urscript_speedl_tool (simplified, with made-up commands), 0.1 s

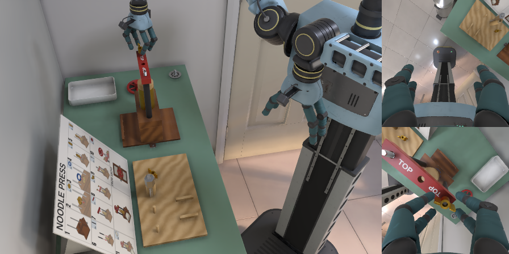R -174 741 1145, -5 100 -4, -82 -1 58, 37, tips 18 -27 131, 19 26 131, -19 26 131, -19 -26 131. L 246 611 633, 0 100 0, -70 0 71, 112, tips 19 66 131, 19 -66 131, -19 -66 131, -19 66 131. Base. Camera 1083, 1 71 71, 100 -1 0

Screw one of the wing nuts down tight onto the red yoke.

right: speedl(in_tool([0.000, 0.000, 0.000, 0.00, 0.01, -1.97]), a=5)
right: rq_move(170)
right: set_thumb([0.000, 0.000, 0.000])
right: set_index([0.000, 0.000, 0.000])
right: set_middle([0.000, 0.000, 0.000])
right: set_ring([0.000, 0.000, 0.000])
left: speedl(in_tool([0.000, 0.000, 0.000, 0.00, 0.00, 0.00]), a=5)
left: rq_move(0)
left: set_thumb([0.000, 0.000, 0.000])
left: set_index([0.000, 0.000, 0.000])
left: set_middle([0.000, 0.000, 0.000])
left: set_ring([0.000, 0.000, 0.000])
set_base([0.000, 0.000, 0.00])
